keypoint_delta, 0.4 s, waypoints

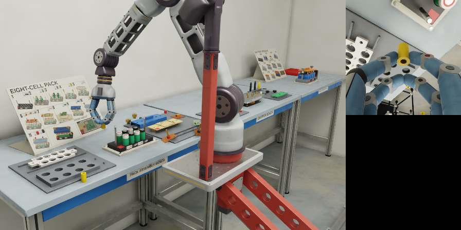R -281 419 1292, -7 97 -25, 99 3 -15, 11, tips 19 -13 147, 18 14 146, -18 5 143, -18 -5 143. Base. Camera 1430, 0 29 96, 100 -1 0

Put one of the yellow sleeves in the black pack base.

R548485541489495497463493486t500516493i500476489m500486493r500514493 B500500500
